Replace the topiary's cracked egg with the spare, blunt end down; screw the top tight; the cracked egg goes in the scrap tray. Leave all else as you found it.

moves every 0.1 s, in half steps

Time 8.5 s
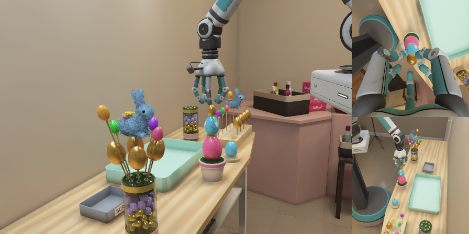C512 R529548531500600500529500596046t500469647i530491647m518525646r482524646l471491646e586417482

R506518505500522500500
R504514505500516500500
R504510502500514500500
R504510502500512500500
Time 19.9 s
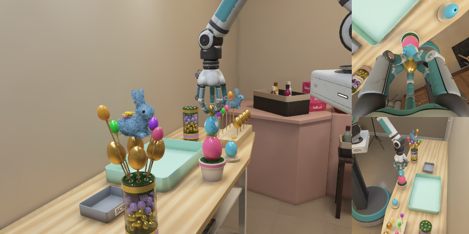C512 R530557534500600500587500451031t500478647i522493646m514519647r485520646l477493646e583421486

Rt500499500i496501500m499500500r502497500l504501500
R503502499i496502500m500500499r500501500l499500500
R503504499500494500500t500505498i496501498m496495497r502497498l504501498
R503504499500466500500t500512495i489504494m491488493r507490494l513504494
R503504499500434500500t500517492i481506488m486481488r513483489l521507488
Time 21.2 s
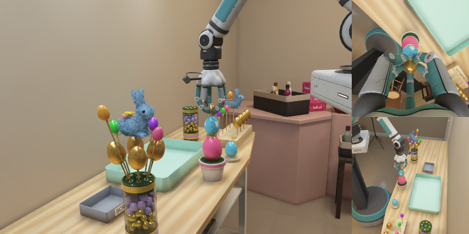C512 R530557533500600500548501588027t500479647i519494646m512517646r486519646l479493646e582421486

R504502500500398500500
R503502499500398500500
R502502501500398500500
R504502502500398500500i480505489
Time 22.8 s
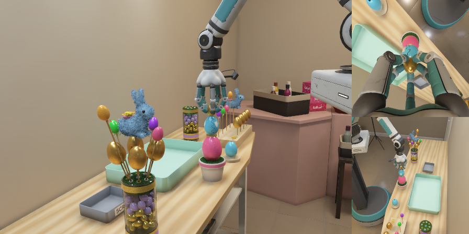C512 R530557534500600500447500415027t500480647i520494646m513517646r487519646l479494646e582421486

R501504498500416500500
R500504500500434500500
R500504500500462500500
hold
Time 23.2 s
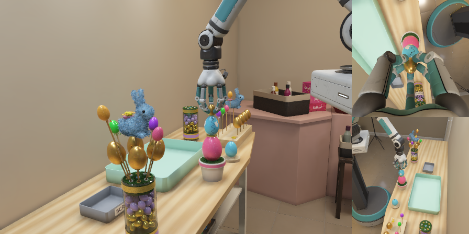C512 R530557534500600500491501400027t500480647i520494646m513517646r487519646l479494646e582421486

hold
Rt500513493i485503492m489485490r510487492l516506491
R503504499500502500500t500505498i495501498m496495498r503495498l505502498
Rt500499500i501500500m500500501r500501500l499500500
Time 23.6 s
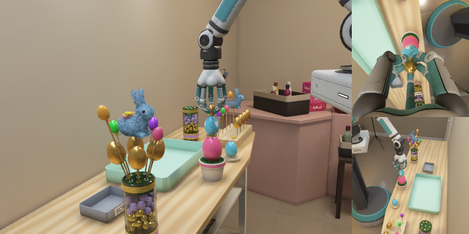C512 R530557534501600501493501400028t500479647i520494646m513518646r487519646l479493646e582421486

Rm500501500
R501504498t500499500r500501500l499500500
R501504498500506500500i500500499m500501499r499500500
R501502498500536500500t500497500i502499500m501502500r498502500l497499500
R501502498499570502500t500492499i506498500m503505499r495506500l493498500
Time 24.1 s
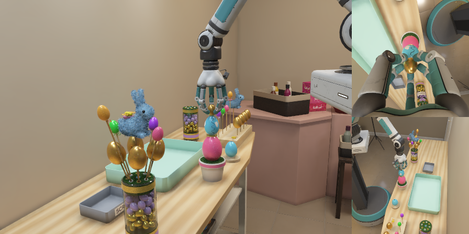C512 R530557533501600500481501402033t500477647i522493646m515520647r485521646l477493646e582421486

R503500499499592502500t500492499i507497500m503505499r496505500
R503498499500600500500t500496500m502503500l497499501
R503498499500602500500i502499500r499500500l499499500
R503498499500604500500r501499500
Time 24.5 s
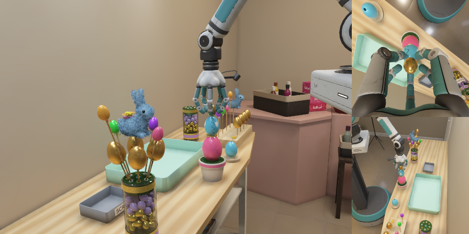C512 R530557533500600500420500440045t500470647i529490646m518524646r482526646l472491647e582421486

R503498499500604500500i499500501r501498501
R502498501500602500500
R502498501500602500500
R503498499500604500500
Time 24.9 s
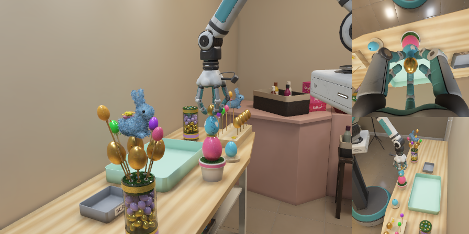C512 R530557534500600500401500515043t500470647i528491647m518524647r482524647l472491646e582421486

R503498499500604500500
R503498499500602500500
R503500499500602500500
R501500498500604500500
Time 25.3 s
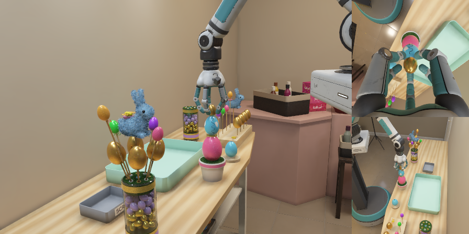C512 R530557534500600500441501581043t500470647i528491647m518524647r483524647l472491646e582421487

R501498498500604500500
R503498499500602500500
R503498499500602500500
R503498499500604500500
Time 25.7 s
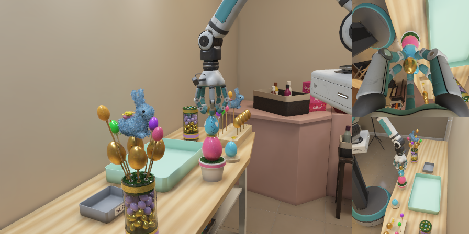C512 R530558533500600499516501599043t500470647i528491647m518524647r483524647l472491646e582421487

R503498499502604501500
R503498499502602501500
R503498499500602500500
R502498501500604500500
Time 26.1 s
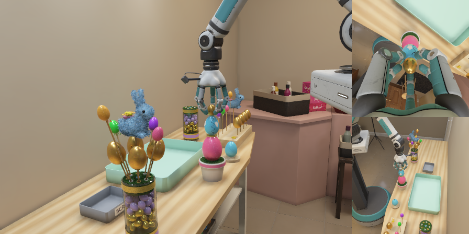C512 R530557533500600500581500558043t500470647i528491647m518524647r483524647l472491646e582421486

R502498501500604500500
R501498498500602500500
R503500499502602501500
R503500499502588501500
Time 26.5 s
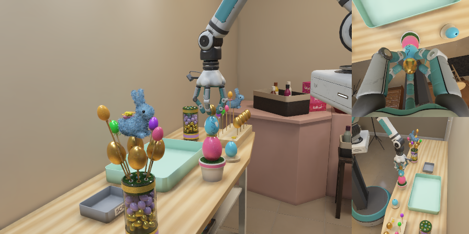C512 R530558534500600500599500483043t500470647i528491647m518524647r483524647l472491646e582421486

R503498499500570500500
R501498498500544500500
R501498498500518500500
hold
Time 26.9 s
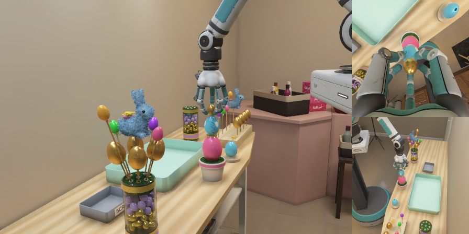C512 R530558533500600500586500450043t500470647i528491647m518524647r483524647l472491646e582421486

hold
R503494499t500504500i496502500m498498500r502497500l502501501
R501490498500498500500t500505500i495502500m497496500r504495500l504501501
Rt500506500i495502500m497496500l504502500
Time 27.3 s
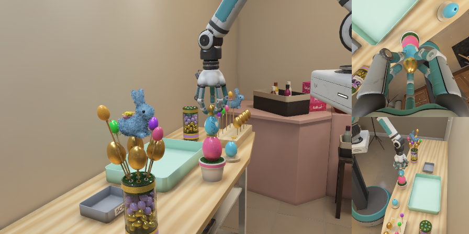C512 R530557533500600500587500450038t500473647i525492647m516522647r484522647l473491647e583421486

Rt500505500i494502500m497496500r504495500l506502500
Rt500505500i494502500m497496500r504495500l506502500
Rt500505500i499501500m497496500r501499500l505502500
Rt500501500i499500499m500499500r500499499l506502500
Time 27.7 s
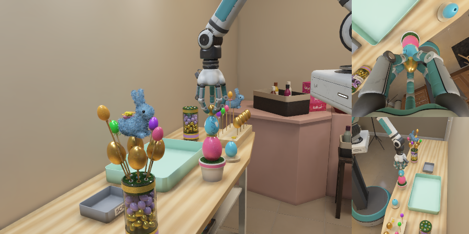C512 R530556533500600500587500450030t500478648i522493648m514519648r486519648l478493648e583421486

Rt500504498i492503496m496495497r505493496l506502497
R503502499t500510494i483506491m491487492r511485491l514504492
R503504499500494500500t500515491i477508487m487482487r514480487l520506487
R503504499500466500500t500513493i480507489m489485490r512483489l517506490
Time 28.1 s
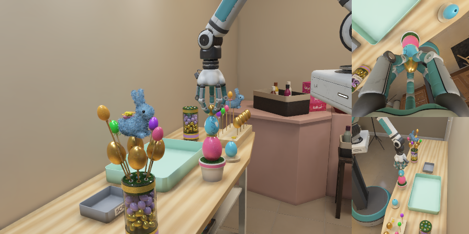C512 R530557533500600500589500455027t500480646i521493647m513518646r487518647l480493647e583421486

R503504499499434502500t500514493i479507488m488483489r513482488l518507489
R503502499499412502500t500515492i477508487m488481488r515480486l520508487
R503502499500402500500i476508486m487481487r515479486l521508487
R502504501500398500500t500516492
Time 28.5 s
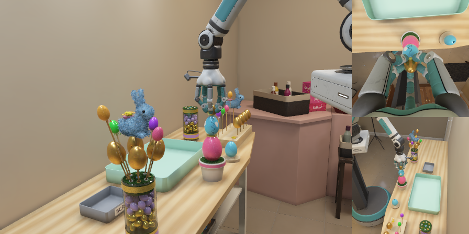C512 R530557533500600500598500520027t500480646i520493647m513518646r487518647l480493646e583421486

R502504501500398500500r515480486
R502502501500398500500
R502504501500398500500
R502504501499398502500
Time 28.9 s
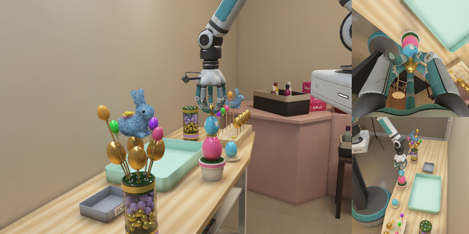C512 R530557533500600500556500583027t500480646i520493647m513518646r487518647l480493646e583421486

R503504499499398502500
R502504501500398500500
R502504501500398500500
R502504501500398500500
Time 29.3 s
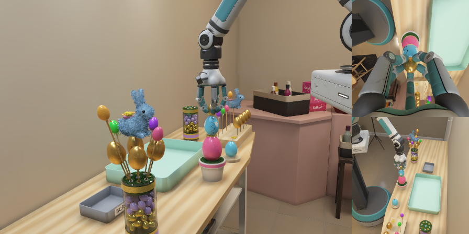C512 R530557533500600499483500598027t500480646i520493647m513518646r487518647l480493646e583421486

R502504501500398500500i477508486m488480487l521509486
R500504500500398500500
R500504500500398500500
R502504501500398500500
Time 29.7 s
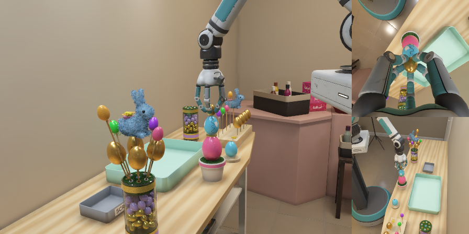C512 R530556533500600500419500558027t500480646i520493647m513518646r487518647l480493646e583421486

R503504499500398500500
R501504498500398500500
R500504500500398500500
R500504500500398500500
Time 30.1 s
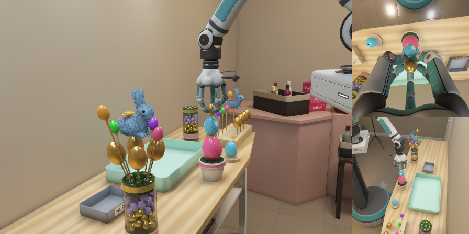C512 R530556533500600500401500485027t500480646i520493647m513518646r487518647l480493646e583421486

R501504498500400500500
R501504498500400500500t500516491i477509487r515480486l521510487
R503504499500398500500
R503504499500398500500
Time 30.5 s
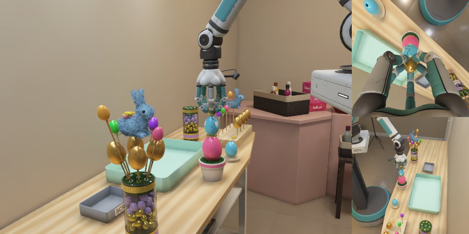C512 R530556534500600500439500421027t500480646i520493647m513518646r488518647l480494646e583421486

R501504498500400500500
R501504498500414500500
R501504498500434500500
R501504498500464500500
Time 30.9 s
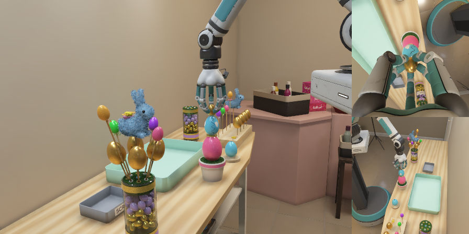C512 R530556534500600500491500400027t500480646i520493647m513518646r488518647l480494646e582421486

R501504498500488500500
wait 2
Rt500508496i488505494m493490494r508489494l511505494
R502504496500502500500t500500501i499500500m500499500r500499500l501500500
Rt500499500i501500500m500501500r500501500l499500500
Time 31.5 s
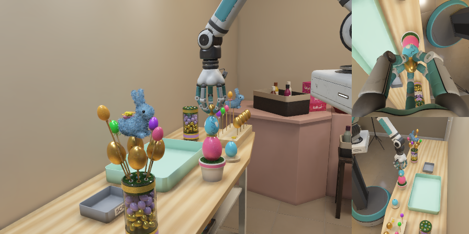C512 R530556533501600500492500400028t500479647i521493647m514519646r487519647l480494647e582421486

Rr499501500
Rt500500499m500501500l499500500
R503504499500506500500t500499500i501500500r499501500l499500500
R503502499500536500500t500495499i504499499m503504499r497504499l495499499
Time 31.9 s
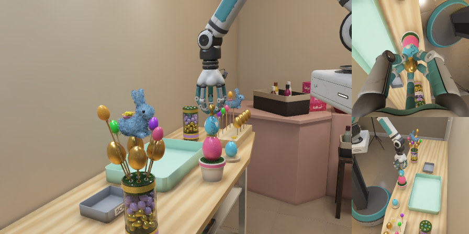C512 R530557533501600500490500400032t500477647i523492647m515520647r486520647l478493647e582421486

R503502499500570500500t500492499i507499499m505506499r496505499l492498499
R503500499502592501500t500493500i506499499m504505500r497504500l494498500
R503498499502600501500t500497501i503499500m501502501r498502500
R501498498500602500500r499500500
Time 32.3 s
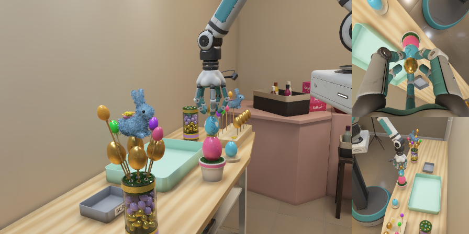C512 R530557533501600501440501420044t500470646i529491646m518525646r483524647l472491646e582421486

R501498498499604502500i499500500m499499500
R503498499500604500500
R504498500500602500500
R503498499500602500500
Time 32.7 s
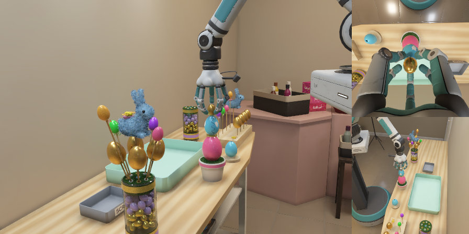C512 R530557533501600500400501496043t500470647i528491646m517524647r483524647l472491646e582421486

R503498499500604500500
R500498500500604500500
R503500499500602500500
R503500499500602500500
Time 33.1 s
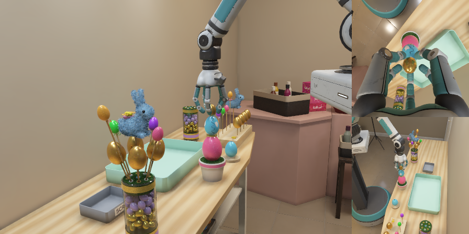C512 R529557533501600500420501560043t500470647i528491646m517524646r483524647l472491646e582421486

R503498499500604500500
R503498499500604500500
R503498499502602501500
R503498499502602501500
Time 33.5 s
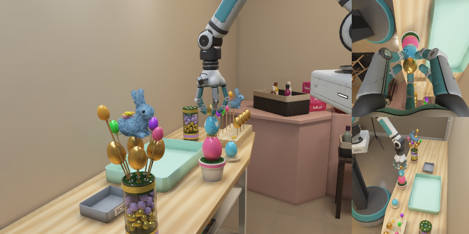C512 R530557533500600500496500600043t500470647i528491646m517524646r483524647l472491646e582421486

R501498498499604502500
R500498500499604502500
R502498501500602500500
R503498499500602500500
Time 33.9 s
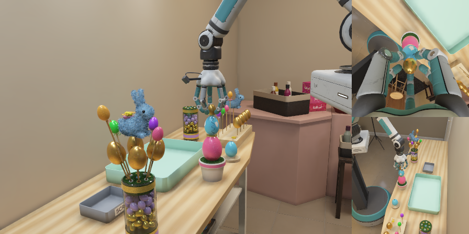C512 R530557533500600499569501573043t500470647i528491646m517524646r483524647l472491646e582421486

R503498499500602500500
R503498499500604500500
R503498499500604500500
R503500499500600500500
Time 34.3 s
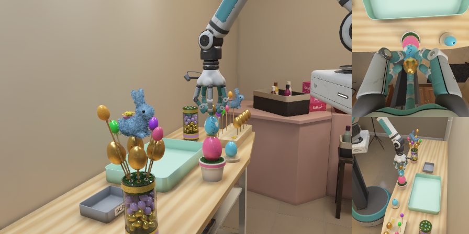C512 R530557533499600500600501502043t500470647i528491646m517524646r483524647l472491646e583421486

R503498499500588500500
R503498499500570500500
R503498499500542500500
R501498498500518500500
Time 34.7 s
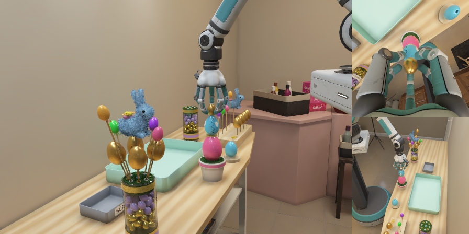C512 R530557533499600500589500454043t500470647i528491646m517524646r483524647l472491646e583421486

hold
hold
hold
R502496501t500504500i498501500m498498500r502498500l503501500
R502492501500498500500t500506500i496502500m497496500r503496500l504501500
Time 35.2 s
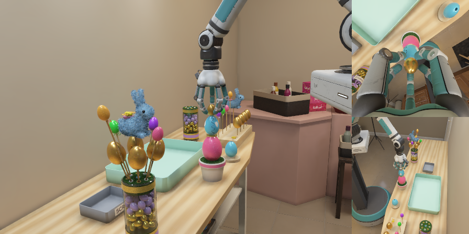C512 R529557533500600500587500450041t500472647i527491646m517523647r483523647l473491647e583421486

Rt500506500i496502500l505501500
Rt500506500i496502500m497496500r503496500l505501500
R503498499t500506500i495501500m497496500r503496500l505501500
Rt500506500i495501500m497496500r503496500l505502500
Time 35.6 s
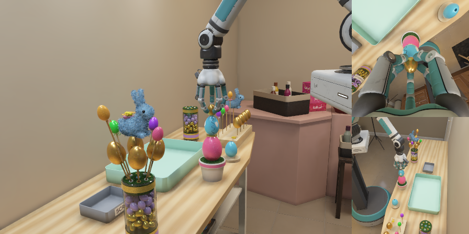C512 R530556533500600500587500451031t500479648i522493647m514520647r486520647l478492647e583421486

Rt500501499i495501500m500500499r500499500l505502500
Rt500503498i498501499m498497498r502497498l502501499
R503502499t500509495i491503495m493490494r507490494l510503495
R503506499500494500500t500515492i483506490m488483490r512483489l517506489
R503504499502466501500t500518490i478507486m486480486r515480486l522507486
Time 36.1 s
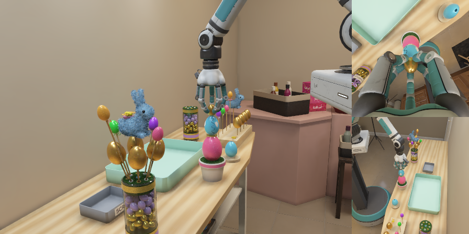C512 R529556533500600500587500451029t500480647i521493646m514519646r487519647l480493647e583421486

R503502499502434501500i479507488m486480487
R503502499500412500500t500517491r514481487l520507488
R503502499500400500500i480507488l520508488
R502502501500398500500
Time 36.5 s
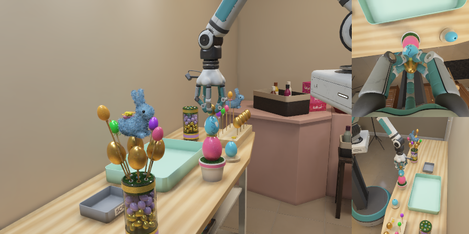C512 R529557533499600500600501502027t500480646i520493646m513519646r487518646l480493646e583421486

R504502502500398500500
R504502502500396500500
R502502501500396500500
R502504501500398500500
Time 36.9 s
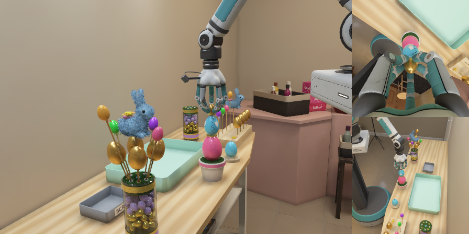C512 R530557533500600500563500578027t500480646i520493646m513519646r487518646l480493646e583421486

R502504501500398500500
R503504499500398500500
R502504501500396500500
R502504501500396500500
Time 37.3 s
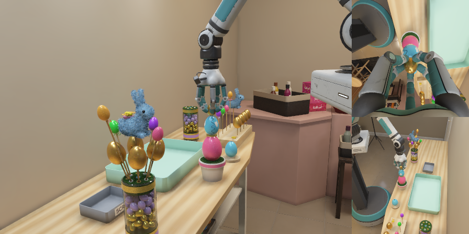C512 R530557533500600500500500600027t500480646i520493646m513519646r487518646l480493646e583421486

R502504501500398500500
R502504501500398500500
R500504500500398500500
R500504500500396500500
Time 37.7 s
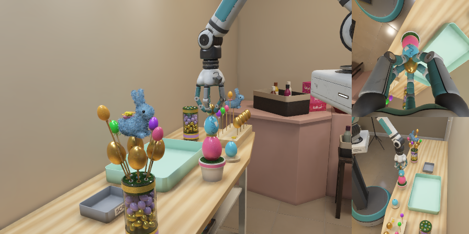C512 R530556533500600500424500564027t500480646i520493646m513519646r487518646l480493646e582421486

R501504498500396500500
R503504499500398500500
R502504501500398500500
R500504500500398500500
